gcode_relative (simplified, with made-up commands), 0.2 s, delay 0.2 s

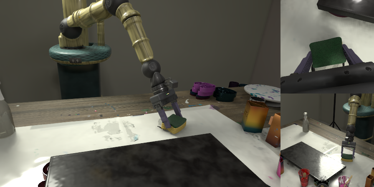R 587 472 30, 43 38 -82, 67 -74 1, 79. Camera 1208 250 402, -92 12 -38, 12 99 4

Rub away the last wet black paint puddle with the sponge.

G91 G1 X-0.3 Y3.1 Z-3.9 A0.0 B0.0 C0.0 S78.6
